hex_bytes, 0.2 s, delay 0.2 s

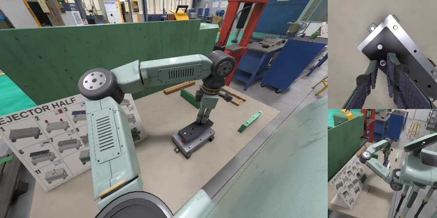R 174 373 350, 0 100 0, -17 0 -98, 15. Base. Camera 505, 0 67 74, 100 0 0

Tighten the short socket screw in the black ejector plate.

8028138068007FA52DE02800800800
